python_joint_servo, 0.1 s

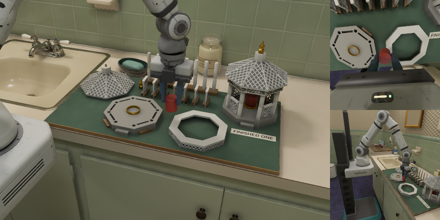R joints 41 33 115 0 32 -43, 423 -319 909, 1 -1 -100, 5 -100 1, 35. Torso joints 534. Base. Camera -342 -561 1413, 78 27 -56, 34 -94 2
arm.servo_j([0.719, 0.567, 1.998, -0.009, 0.565, -0.758])
arm.gripper.move(0.035)
torso.move(0.534)
base.move(0.000, 0.000, 0.000)

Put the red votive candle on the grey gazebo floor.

arm.servo_j([0.626, 0.515, 2.109, 0.010, 0.514, -0.681])
arm.gripper.move(0.032)
